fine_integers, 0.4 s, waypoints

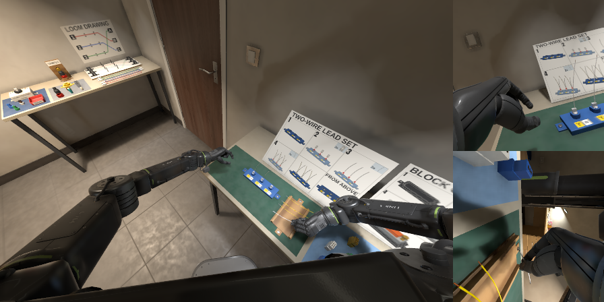R 259 -296 45, 46 57 -68, -75 66 3, 0, tips 13 34 105, 14 44 106, 6 37 61, -8 34 54, -18 33 49. L 561 -76 94, -7 -68 -73, -65 58 -48, 8, tips 13 -24 105, 13 -54 105, 5 -37 62, -8 -34 55, -18 -33 50. Base. Camera 129 -10 696, 63 -7 -77, -11 -99 0
25908,-29572,4507,-9682,21628,4600,0,1257,3445,10488,1381,4392,10572,558,3692,6115,-810,3399,5436,-1808,3279,4903,56142,-7624,9425,8901,-25019,9532,840,1262,-2421,10482,1288,-5354,10527,515,-3687,6216,-825,-3416,5535,-1780,-3297,4998,0,0,0

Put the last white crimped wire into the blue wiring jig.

28737,-29292,6571,-6192,25310,5576,0,1334,3790,10395,1464,4087,10523,557,3691,6106,-825,3425,5470,-1794,3279,4893,56142,-7613,9422,8903,-25018,9532,858,1327,-2440,10486,1275,-5391,10530,500,-3638,6128,-827,-3417,5543,-1771,-3307,4959,13,4,5
